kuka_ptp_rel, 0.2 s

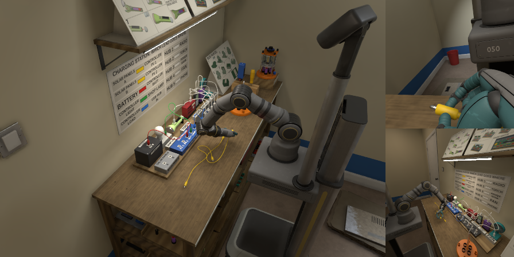R joints -14 54 -11 96 -26 87 -135, 355 -114 62, -9 -83 -54, -99 10 0, 2, tips 14 27 91, 15 46 92, 5 38 53. Torso joints 572. Base. Camera 10 1081 1002, 36 -72 -60, -89 -45 0

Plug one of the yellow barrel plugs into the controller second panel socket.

PTP_REL {A1 0.97, A2 0.49, A3 0.12, A4 -2.09, A5 2.11, A6 2.31, A7 0.15}
GRIP(0.0)
SET_thumb({thumb_x 0.9, thumb_y 3.3, thumb_z -2.1})
SET_index({index_x 0.9, index_y -3.3, index_z -2.1})
